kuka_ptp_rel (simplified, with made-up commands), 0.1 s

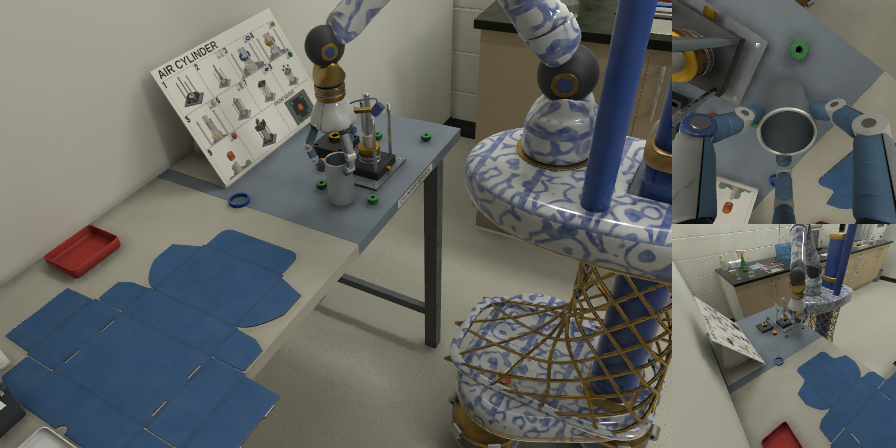R joints -12 30 30 103 -18 52 -42, 430 263 917, -1 0 -100, -4 100 0, 52, tips 0 -31 146, 31 18 146, -30 17 146. Torso joints 506. Base. Camera -215 1106 1580, 49 -62 -61, -82 -56 -10

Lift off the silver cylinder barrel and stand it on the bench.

PTP_REL {A1 -0.12, A2 0.19, A3 -0.08, A4 -0.07, A5 -0.10, A6 -0.10, A7 0.09}
GRIP(37.1)
